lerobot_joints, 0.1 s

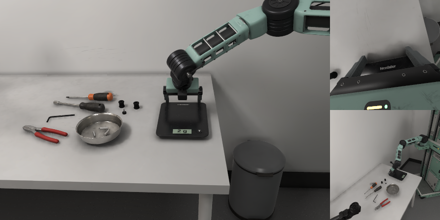R joints -9 88 62 63 76 -82 122, 826 166 22, 37 -38 -84, -71 -70 0, 110. Torso joints 660. Camera 145 819 532, 67 -55 -51, -65 -76 -4
{"j1.pos": -9.1, "j2.pos": 87.7, "j3.pos": 62.0, "j4.pos": 63.2, "j5.pos": 76.1, "j6.pos": -82.1, "j7.pos": 122.1, "grip.pos": 100, "t1.pos": 659.6}

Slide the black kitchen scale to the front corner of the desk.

{"j1.pos": -13.8, "j2.pos": 88.2, "j3.pos": 62.8, "j4.pos": 62.8, "j5.pos": 77.3, "j6.pos": -84.0, "j7.pos": 125.5, "grip.pos": 100, "t1.pos": 659.4}
